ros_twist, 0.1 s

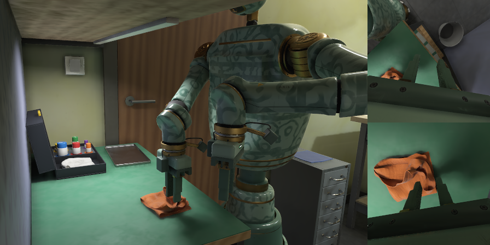R 411 115 53, -1 1 -100, -3 100 1, 30. L 377 299 133, 1 0 -100, 80 60 1, 36. Base. Camera 764 761 404, -50 -84 -19, -86 50 3

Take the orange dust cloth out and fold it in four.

right_twist: {linear: {x: 0.050, y: -0.099, z: 0.083}, angular: {x: 0.00, y: 0.00, z: 0.00}}
right_gripper: {position: 0.035}
left_twist: {linear: {x: 0.000, y: 0.000, z: 0.000}, angular: {x: 0.00, y: 0.00, z: 0.00}}
left_gripper: {position: 0.036}
cmd_vel: {linear: {x: 0.000, y: 0.000}, angular: {z: 0.00}}
